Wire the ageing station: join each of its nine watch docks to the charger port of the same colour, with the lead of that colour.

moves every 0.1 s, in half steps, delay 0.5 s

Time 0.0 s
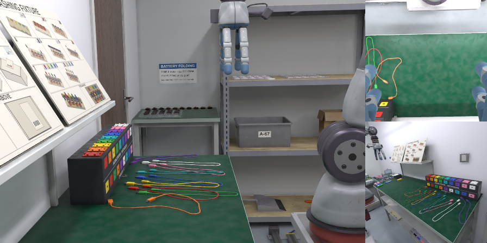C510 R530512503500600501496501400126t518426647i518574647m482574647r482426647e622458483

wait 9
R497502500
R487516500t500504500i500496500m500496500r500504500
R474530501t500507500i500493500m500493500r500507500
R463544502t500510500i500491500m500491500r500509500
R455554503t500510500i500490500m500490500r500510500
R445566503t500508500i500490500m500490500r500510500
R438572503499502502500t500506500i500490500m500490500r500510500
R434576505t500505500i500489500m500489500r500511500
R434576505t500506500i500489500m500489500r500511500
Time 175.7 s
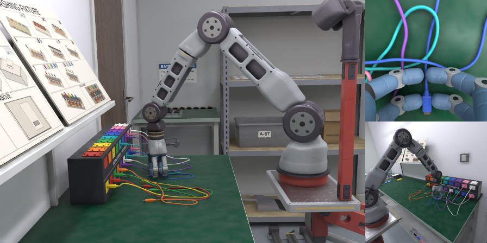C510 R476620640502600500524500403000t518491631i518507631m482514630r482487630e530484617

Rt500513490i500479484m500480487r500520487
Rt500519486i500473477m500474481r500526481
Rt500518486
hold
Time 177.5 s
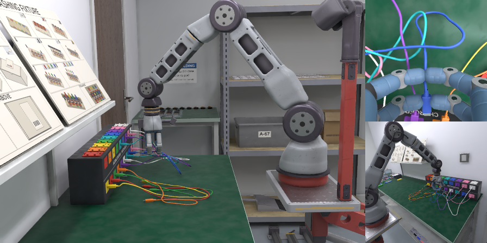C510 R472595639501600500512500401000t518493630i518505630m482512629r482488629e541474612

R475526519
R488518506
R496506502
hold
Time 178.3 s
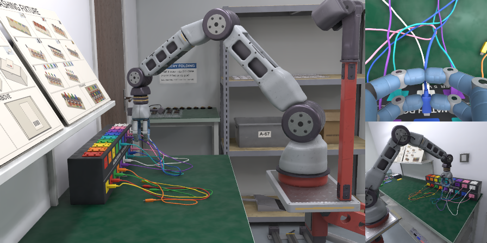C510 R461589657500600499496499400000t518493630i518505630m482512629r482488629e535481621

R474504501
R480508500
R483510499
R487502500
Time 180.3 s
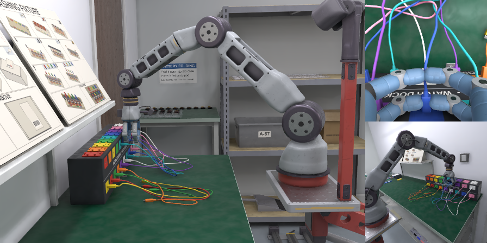C510 R451590658500600499496499400000t518491629i518505629m482511629r482488629e528487622

R522472474r500501500
R529478452
R533490430500506500500
R534504415500512500500
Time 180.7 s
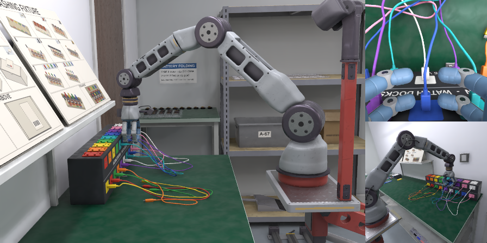C510 R451590658500600499496499400029t518478631i518523630m482522631r482477631e528488622

R536510407500516500500
R535512404500520500500
R535512401501520498500
R535514401500520497500
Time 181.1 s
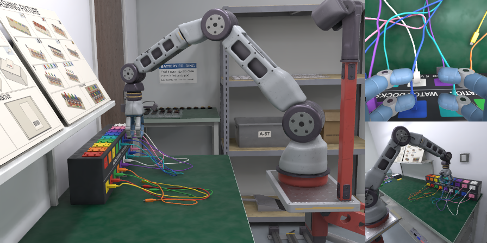C510 R456584650500600499496499400028t518477631i518522630m482522630r482478631e533482618

R537516402498520499500
R535522408500520500500
R528534426500518500500
R520548447498516499500
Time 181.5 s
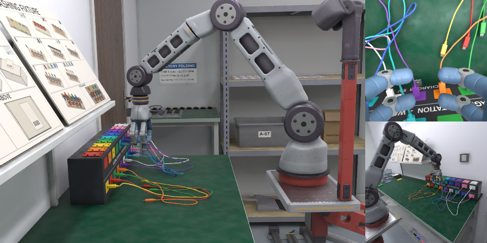C510 R463587630499600500483500402028t518478631i518522630m482522630r482478631e539474608

R511552473498510499500
R504546488500506500500
R501528498
R500510500
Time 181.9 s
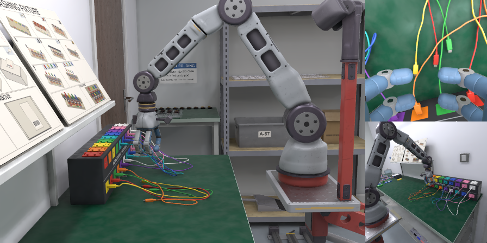C510 R470591610500600501469501405028t518478631i518522630m482522630r482478631e544470599

hold
hold
R496506485500492500500t500502500i500499500m500499500r500502500
R491516468500482500500t500501500r500501500
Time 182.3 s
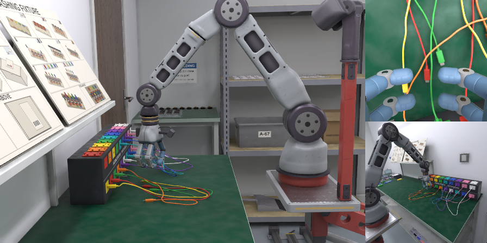C510 R472601604500600501462501408028t518478631i518522630m482522630r482478631e540472596

R485528456500476500500t500504498i500493497m500493497r500507497
R485536456500474500500t500501500i500499500m500499500r500501500
R488548466500476500500i500499500m500499500r500501500
R495552481499482502500t500505498i500493497m500492497r500508497
R498550493499490502500t500501500i500500501m500500501r500500501
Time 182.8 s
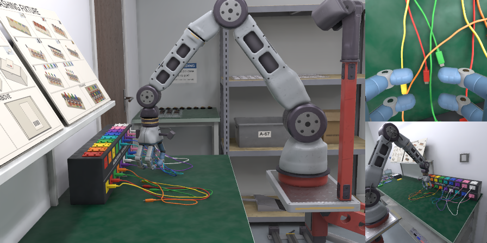C510 R472602603500600500464500407028t518478631i518522630m482522630r482479631e539473596

R502538501t500502500i500498500m500498500r500502500
R504522515t500498501i500503502m500503502r500496502
R504506528t500499501
R503500535
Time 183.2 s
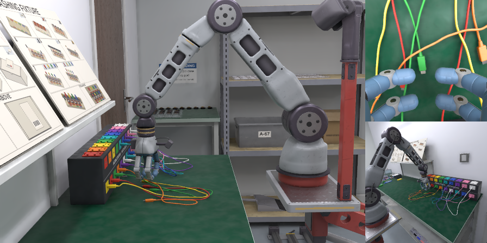C510 R469609595500600501481501402023t518480630i518519630m482519630r482482630e533477592

R505500536
R506500535
R506502532
R504508521
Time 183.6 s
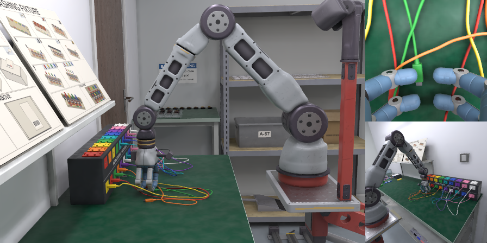C510 R469618595500600500486500401018t518482630i518516629m482517629r482484630e528481592

R505512506
R513508502
R520506503i500501501
R516506502i500502502
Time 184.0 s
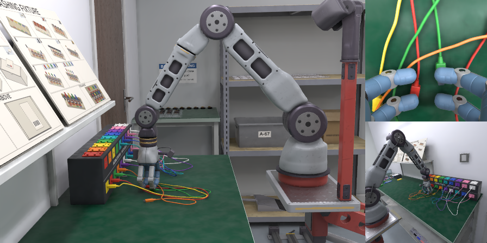C510 R470618603500600500486500401020t518481631i518518630m482518630r482482630e529481597

hold
Ri500502502r500499500
Rt501498502i500502502r500498501
R503506500500502497500
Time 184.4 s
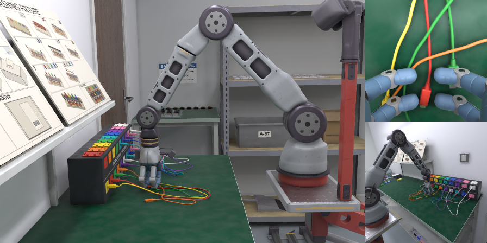C510 R472619605500600500486500401019t518482630i518517629m482518630r482482630e529481598

R502506497498508489500t501497502i500502502
R501504496496514482500i500503502
R500502493496518479500
R500502493496516482500t499502500i500499500m500499500r500501500
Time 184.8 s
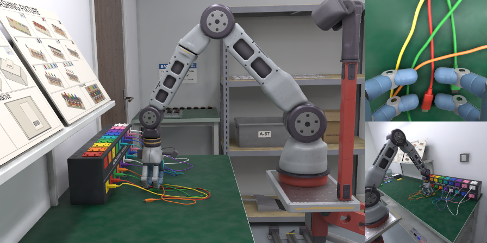C510 R473619606499600500486500401019t518483630i518518630m482518630r482482630e529480598

R499502494497510488500t499506499i500494499m500495500r500505500
R500504497
Rt500505500i500494500m500495501r500505500
Rt500503500i500496500m500496500r500505500
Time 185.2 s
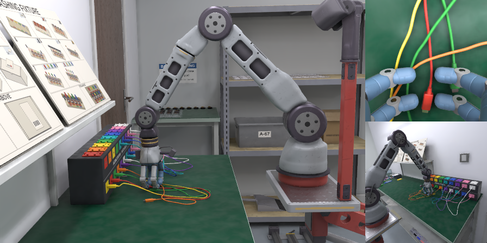C510 R473619605506600499481500402022t519480631i518518631m482518630r482482631e527482599

Rt500503500
Rt500502498i500494497m500494497r500506497
Rt500508494i500485491m500484491r500516491
R500502500500500500500t500512492i500480486m500478486r500522486
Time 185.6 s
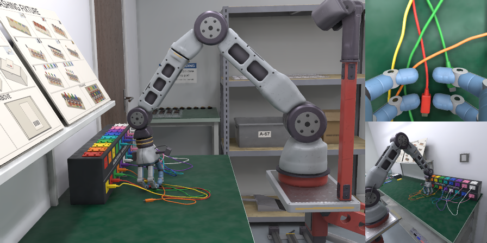C510 R473619604515599496474500403014t518485631i518515631m482515630r482485631e524485599

R489500504500500503500t500508496i500487493m500481489r500519489
R476500509501500506500t500497504i500507504m500500501r500502501
R472502511502500507500
R473502509503500510500
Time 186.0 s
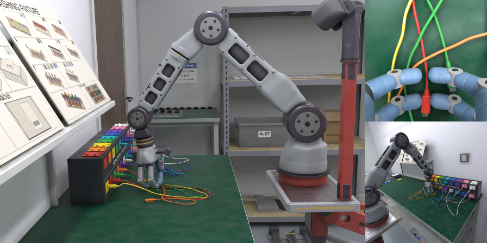C510 R473619604515599496474500404005t518489630i518510630m482512631r482487631e524485599

R482504507503500512500
R493506502504500515500m500498499r500503499
R497508500503500512500m500497499
R498510499t500502500i500499500m500498499r500502499
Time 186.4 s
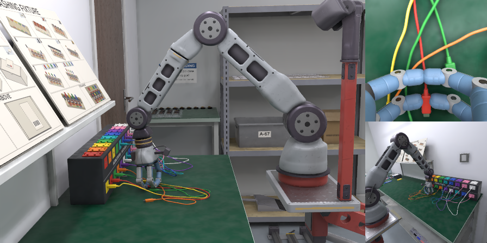C510 R471619605513599496474500404000t518492628i518504628m482511631r482488631e524486599

R498510499t500505500i500496500m500499499r500501499
R500512500r500501500
Rt500504500i500496501r500501500
Rt500504500i500496500m500500501r500500501
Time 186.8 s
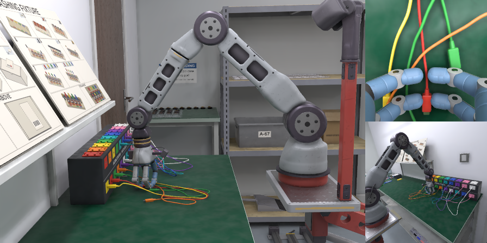C510 R467619607505600499474500404005t518489631i518510630m482513631r482488631e525485599

Rt500502499i500495500
Rt500503497i500495497m500495498r500504498
Rt500510492i500485489m500484491r500515491
Rt500516487i500477481m500476483r500524483
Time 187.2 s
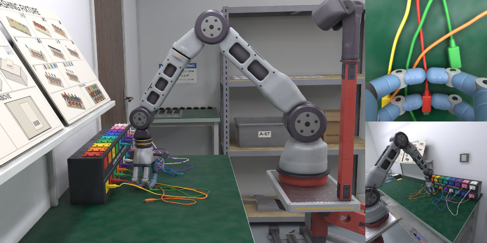C510 R467620607502600499473500404000t518493631i518508630m482513630r482488630e525484599

Rt500518485i500474478m500474480r500527480
Rm500474481
Ri500474479r500526481
Rt500518486
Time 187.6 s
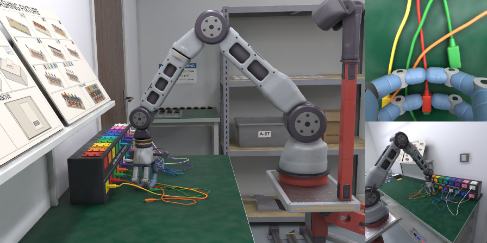C510 R467620607502600499473500404000t518493631i518507631m482513630r482488630e525485599

R501506498
R507494498
R514478495
R514456495500498503500t500517487i500475481m500476483r500525483
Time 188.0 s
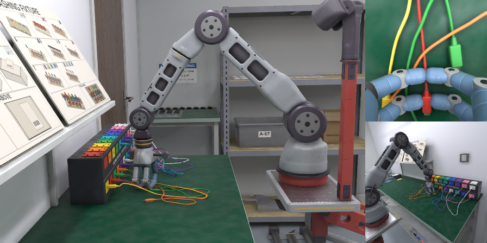C510 R467620607502600499473500404000t518494630i518507630m482512630r482488629e525485599

R508440496501494508500t500513490i500480486m500480488r500520488
R502428487501490516500t500510493i500485490m500485492r500515492
R495426474501486521500t500509494i500486492m500487493r500513493
R485436451503484525500i500486491
R476454429505482526500
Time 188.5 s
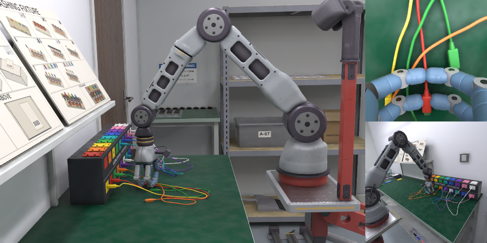C510 R469617606502600499474500404000t518494631i518507630m482512630r482488630e527483599

R475466418503482525500
R473474419502484524500
R475478431501488521500
R476484442501490516500
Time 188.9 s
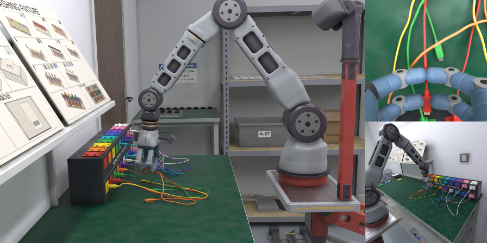C510 R468602602489599500482498402000t518494631i518507631m482512630r482489630e539473596

R473490459501494508500
R474496475
R483498489
R494500498
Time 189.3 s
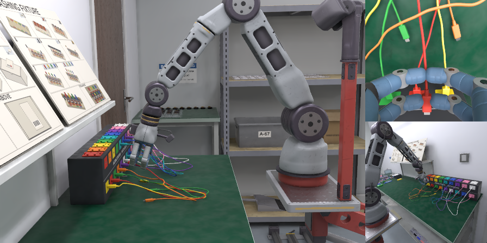C510 R461595585471596501494499400000t518494631i518507631m482512630r482489630e546468588

hold
R500500500
R497500500
R484498501
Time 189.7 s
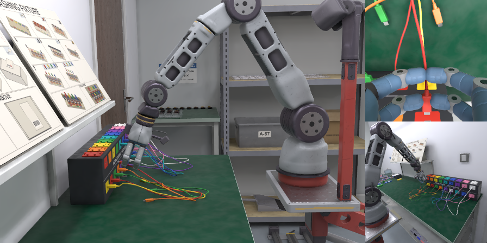C510 R456593578466594501498500400000t518494631i518507631m482512630r482489630e546469584

R470498503
R469500501
R473502499
R480504500
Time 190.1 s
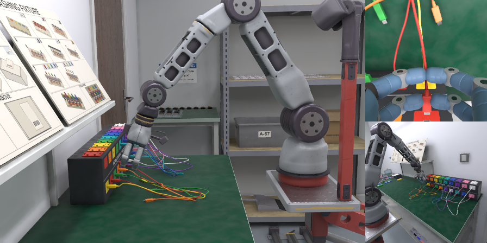C510 R456593578466594501498500400000t518494631i518507631m482512630r482489630e545469584

R484504501
R489500502
R493494500
R496488499t500510492i500485490m500485491r500515491
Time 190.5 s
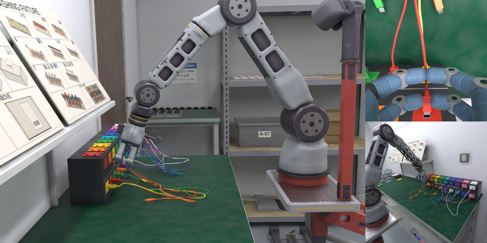C510 R450593578466594501498500400000t518494631i518507631m482512630r482489630e542471584

R496488499t500512491i500482487m500482489r500518489
Rt500514490i500480485m500480487r500520487
Rt500516488i500477483m500478485r500523485
Rt500517486i500475480m500475482r500525482
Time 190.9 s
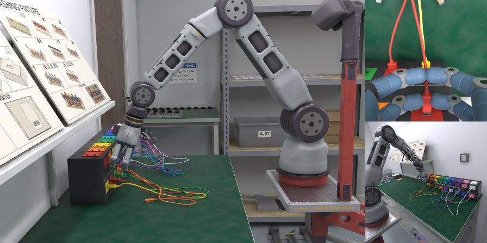C510 R447593578466594501498500400000t518494631i518507631m482512630r482489630e540473584

Rt500519484i500473477m500473479r500527479
Rm500473480
hold
hold
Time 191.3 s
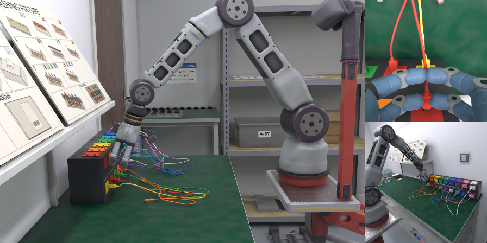C510 R447592578466594501498500400000t518494631i518507631m482512630r482489630e540472584

R493496500
R490496500
R487496500
R484496501
R483496499
R483498499
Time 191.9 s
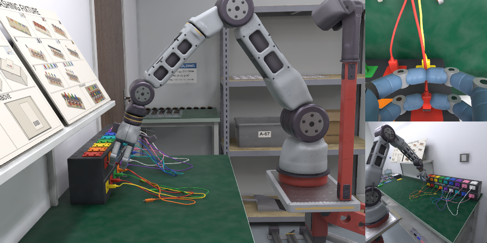C510 R447592578466594501498500400000t518494631i518507631m482512630r482489630e540472584

R486498499
hold
hold
R493498500t500516486i500476480m500475482r500524482
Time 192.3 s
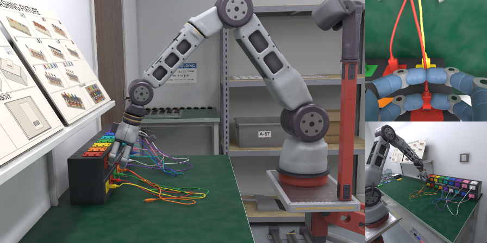C510 R446592578467594501498500400000t518494631i518507631m482512630r482489630e540473584

R498498499t500504494i500490491m500488492r500512492
R500498500t500489499i500508499m500504499r500496499
Rt500484501i500515500m500510500r500490500
Rt500484503i500518502m500511501r500488501
R503498500t500492501i500510502
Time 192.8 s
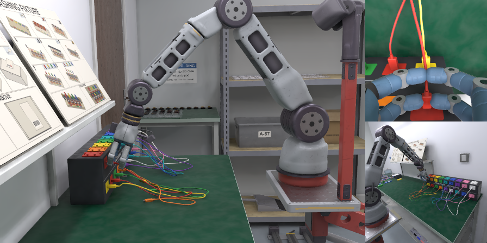C510 R445592578466594501498500400000t518494631i518507631m482512630r482489630e539473584

R517488498t500499499m500503500r500497500
R531478499t500501499
R535478497500498497500m500499500r500501500
R536486492499496494500
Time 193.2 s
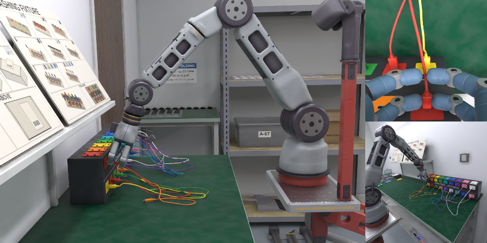C510 R445591578466594501498500400011t518485630i518512629m482516630r482485630e540473584

R550500488501494486500
R566514485503490477500
R575524484502488471500
R576530482502488471500
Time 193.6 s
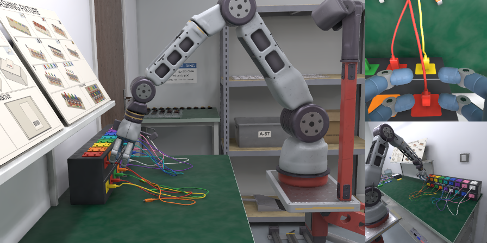C510 R449589578466594501498500400028t518478631i518522631m482523630r482477630e543470584

R566536485503488472500
R554538488501490476500
R533540493501492483500
R516538495501496488500
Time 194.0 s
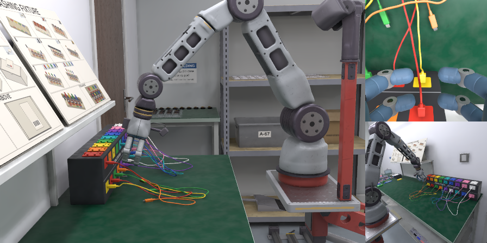C510 R460589576475597500503500400028t518478631i518522631m482522630r482478631e547468584

R506524499
hold
R500500500
hold
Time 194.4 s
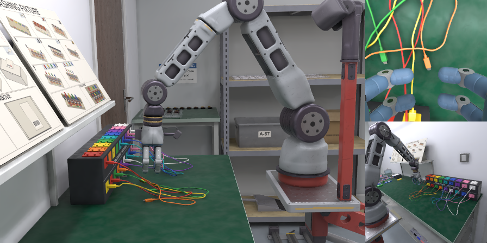C510 R475596572495600500511500401028t518478631i518522631m482522630r482478631e546469582

hold
hold
R489508492500496500500t500503500i500496500m500497500r500503500
R479520484500494500500t500502499i500496498m500497499r500504499
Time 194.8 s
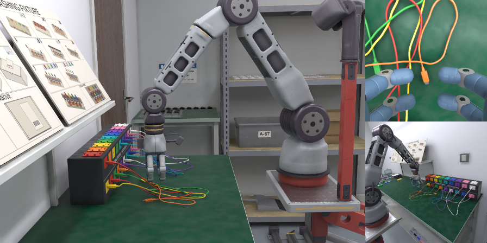C510 R477601572500600500513500401028t518478631i518522631m482522630r482478631e542471581

R474534478500492500500t500507497i500489494m500489495r500511495
R477542480500492500500t500501500i500499500m500499500r500501500
R484548485500494500500t500502499i500496499m500496499r500504499
R492550494500494500500t500498502i500504503m500504503r500496503
R497544498
R499534502
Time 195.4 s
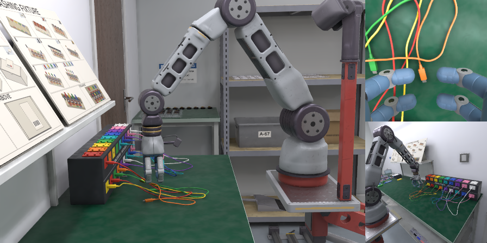C510 R475603570500600500515500401024t518480630i518520631m482520630r482480630e540473580

R497518518
R493508532
R495506526
R503512510
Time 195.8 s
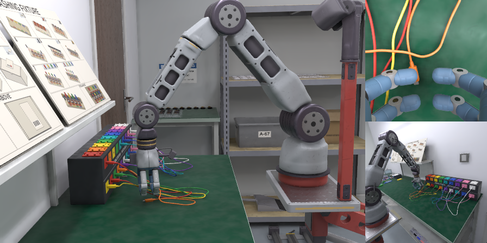C510 R471613567500600500521500402017t518483629i518515629m482516629r482485629e532479578

R516510505
R530504507
R536500509
R534500508
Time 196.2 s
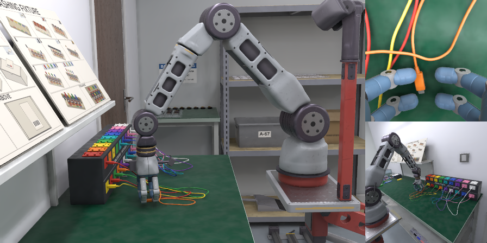C510 R470618570500600500521500402021t518481631i518518631m482519631r482482631e529481579

R521502506
hold
hold
hold
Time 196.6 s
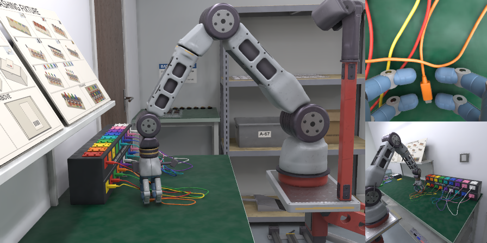C510 R473620572500600500521500402021t518481631i518518631m482519631r482482631e529481580

R498502499500496500500t500501500
R494502498498494499500
R494502498495496496500
R497502500495498494500
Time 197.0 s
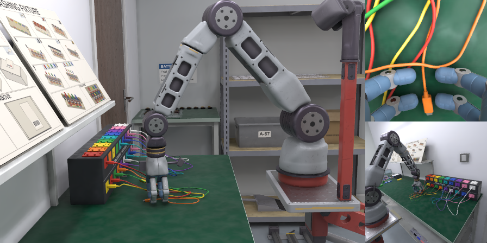C510 R478619573500600500521500402021t518481631i518518631m482519631r482482631e531479580

R497504500
R499508502t500502500i500498500m500498500r500502500
R500508500498500499500t500504500i500495500m500495500r500504501
R498510499t500504500r500504501
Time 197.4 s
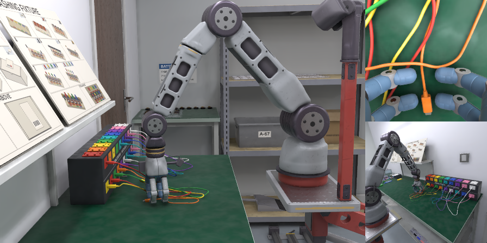C510 R477620573501600500524499403021t518482631i518518631m482519631r482482631e531480580

Rt500504500i500495500m500495500r500504501
Ri500495500m500495500r500504501
Rt500503500i500495500m500495500r500504501
Rt500503500i500495500m500495500r500504501
